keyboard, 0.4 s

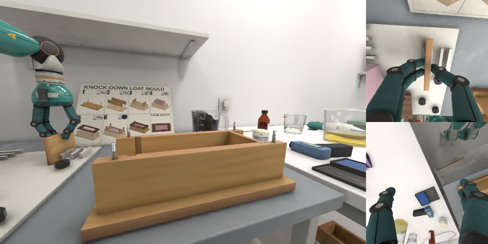R 392 -83 76, 1 100 0, -99 1 13, 126, tips 0 -75 146, 12 74 147, -12 74 147. L -374 94 360, 0 100 1, 97 0 26, 8, tips 0 14 146, 12 -11 147, -12 -11 147. Base. Head 7 9. Camera 174, 0 15 99, 100 0 0

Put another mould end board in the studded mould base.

L> r6 x8 thumb 0 -11 -7 index 0 9 -5 middle 0 9 -5
